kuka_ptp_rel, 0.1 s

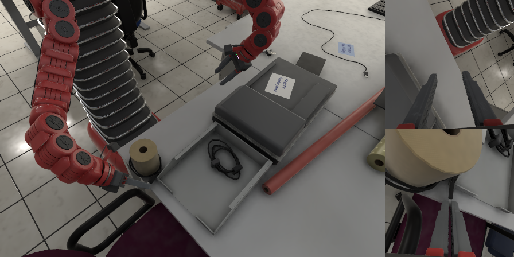R joints -5 14 22 10 71 -29 40, 674 -249 31, 37 53 -76, 82 20 54, 3. L joints -10 34 13 -5 -2 -37 58, 576 202 167, -47 -16 -87, -85 34 40, 44. Torso joints 671. Camera 981 -352 730, -42 43 -80, 69 72 2

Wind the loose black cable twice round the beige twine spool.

R: GRIP(0.0)
